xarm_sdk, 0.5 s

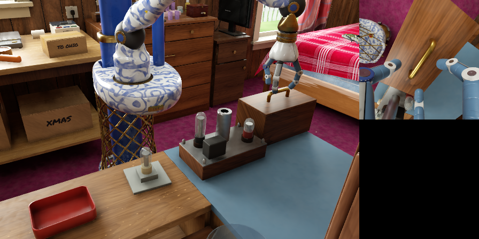R 439 402 183, 1 1 -100, 99 15 1, 70, tips 0 -43 147, 37 21 147, -37 21 147. Base. Camera 1169 -270 563, -80 34 -48, 39 92 1
arm.set_servo_cartesian([438.7, 401.6, 183.2, 179.6, -0.5, 98.5])
arm.set_gripper_position(417)
arm.move_thumb(0.0, -43.1, 146.7)
arm.move_index(37.1, 21.1, 146.7)
arm.move_middle(-37.2, 21.4, 146.6)
base.move(0.0, 0.0, 0.0)

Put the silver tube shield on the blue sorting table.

arm.set_servo_cartesian([460.0, 297.3, 195.3, 179.7, -0.3, 110.1])
arm.set_gripper_position(420)
arm.move_thumb(0.0, -43.2, 146.7)
arm.move_index(37.4, 21.4, 146.7)
arm.move_middle(-37.5, 21.5, 147.0)
